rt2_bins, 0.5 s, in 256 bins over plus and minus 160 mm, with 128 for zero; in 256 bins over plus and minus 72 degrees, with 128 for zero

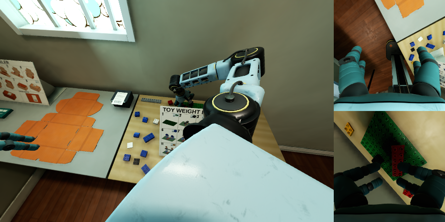R 298 -528 852, -21 -36 -91, 23 89 -40, 28, tips 19 -23 108, 19 22 108, -19 22 108, -19 -22 108. L 458 152 1143, 0 0 -100, 0 -100 0, 112, tips 19 66 131, 19 -66 131, -19 -66 131, -19 66 131. Base. Head -52 54. Camera 98 -59 1440, 36 -46 -81, -79 -62 0

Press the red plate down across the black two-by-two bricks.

0 128 129 117 128 128 129 182 128 126 129 128 132 130 128 132 130 128 124 130 128 128 128 128 128 128 0 128 128 128 128 128 128 128 128 128 128 128 128 128 128 128 128 128
